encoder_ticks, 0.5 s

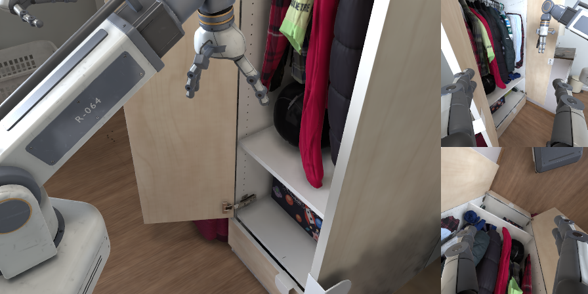R joints 43 120 37 -1 -112 -122, 363 -465 1180, 8 -10 -99, 21 97 -9, 126, tips 0 -75 146, 12 74 147, -12 74 147. L joints 8 93 186 87 -105 -4, 620 13 1208, -13 -99 -7, -99 13 -10, 126, tips 0 75 145, 12 -74 147, -12 -74 147. Torso joints 687. Camera -329 -582 1640, 75 14 -65, 18 -98 0
2534,3409,37,2033,772,664,126,0,-75,146,12,74,147,-12,74,147,2140,3103,186,3033,848,2004,126,0,75,145,12,-74,147,-12,-74,147,687

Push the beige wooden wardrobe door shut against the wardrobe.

2645,3487,20,2005,806,760,126,0,-75,146,12,74,147,-12,74,147,2140,3104,186,3033,848,2004,126,0,75,145,12,-74,147,-12,-74,147,687
